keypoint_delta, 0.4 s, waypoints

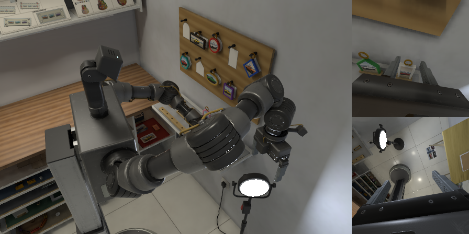R 272 691 592, 0 100 0, 37 0 -93, 110. L 302 1049 1144, 78 34 53, 56 1 -83, 52. Base. Camera 1209, -2 63 77, 100 3 0

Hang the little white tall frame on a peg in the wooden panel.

R500500501 L507528503498504502498501502 B500500500
